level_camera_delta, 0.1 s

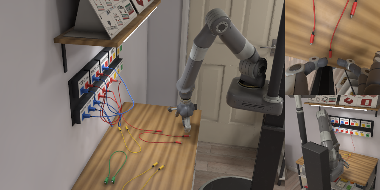R 258 1014 1715, 6 100 8, -8 -7 99, 24, tips 0 -25 158, 30 125 157, 0 22 160, -30 125 157. Base. Camera 1852, 0 42 91, 100 -1 0

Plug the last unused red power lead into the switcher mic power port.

R499503499500500500501t500500500i500500501m500500500r500500500 B500500500
